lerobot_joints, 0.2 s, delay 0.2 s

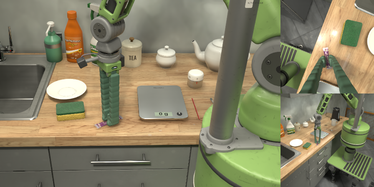R joints -55 40 116 0 25 115, 354 401 21, 0 0 -100, 87 50 0, 12. Torso joints 103. Camera -600 359 707, 85 -5 -53, -4 -100 2
{"j1.pos": -54.8, "j2.pos": 39.5, "j3.pos": 115.9, "j4.pos": -0.1, "j5.pos": 24.5, "j6.pos": 114.8, "grip.pos": 9, "t1.pos": 102.6}

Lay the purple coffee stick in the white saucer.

{"j1.pos": -58.2, "j2.pos": 40.5, "j3.pos": 113.9, "j4.pos": -0.5, "j5.pos": 25.5, "j6.pos": 101.3, "grip.pos": 9, "t1.pos": 102.7}
